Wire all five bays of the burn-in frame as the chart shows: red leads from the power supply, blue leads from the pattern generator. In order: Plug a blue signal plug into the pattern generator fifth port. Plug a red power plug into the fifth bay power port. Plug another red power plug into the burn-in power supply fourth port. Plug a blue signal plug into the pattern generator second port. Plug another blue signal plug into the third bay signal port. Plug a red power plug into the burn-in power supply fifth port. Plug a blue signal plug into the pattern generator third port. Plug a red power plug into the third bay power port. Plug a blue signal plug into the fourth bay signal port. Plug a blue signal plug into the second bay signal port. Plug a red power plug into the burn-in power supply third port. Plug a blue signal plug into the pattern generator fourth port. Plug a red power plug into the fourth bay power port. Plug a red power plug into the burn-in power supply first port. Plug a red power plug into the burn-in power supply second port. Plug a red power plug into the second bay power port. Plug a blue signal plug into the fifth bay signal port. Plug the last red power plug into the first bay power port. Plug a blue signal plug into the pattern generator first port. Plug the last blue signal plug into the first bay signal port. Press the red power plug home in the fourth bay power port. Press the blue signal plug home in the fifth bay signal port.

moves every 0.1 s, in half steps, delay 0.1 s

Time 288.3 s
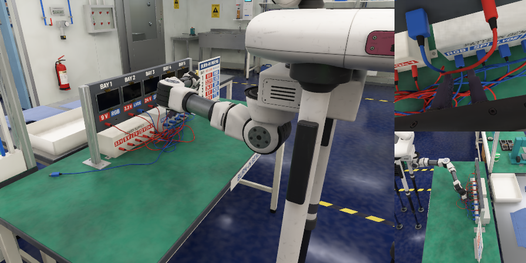C522 R468617587454585527551501586025e477557483

R545430475e500456486
R537444480e500468488
R524462485e501476492
R511482491
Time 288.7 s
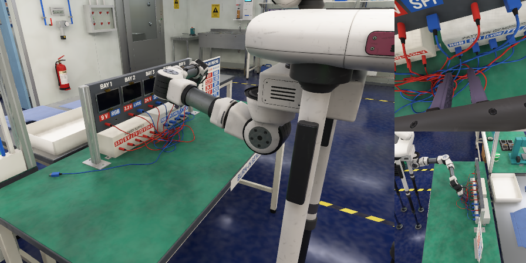C522 R476604582454585527551501586025e476550480

hold
hold
hold
R498502486500500498509
R494506465
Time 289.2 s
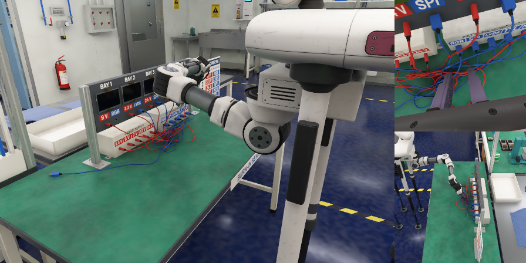C522 R477603582454585526551501586025e477549480

R488510434498496498500
R483514411498494498500e459494428
R479516395498494498500e456490414
R476518388498494498500e458490404
